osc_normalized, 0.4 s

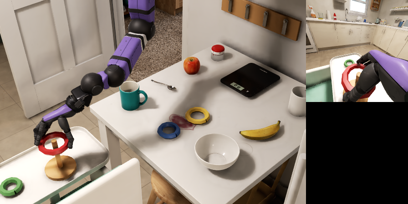R -456 -216 112, -35 -42 -84, -84 54 8, 93, tips 16 -12 120, 21 95 122, 4 103 123, -12 102 119, -28 94 102. Base. Camera -572 -1203 1001, 35 71 -62, 88 -46 -3

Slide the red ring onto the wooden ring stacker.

[0.003, 0.002, -0.431, 0.000, 0.000, 0.000, -0.75, 0.000, 0.000, 0.000, 0.000, 0.000, 0.000, 0.000, 0.000, 0.000, 0.000, 0.000, 0.000, 0.000, 0.000, 0.000, 0.000, 0.000, 0.000]
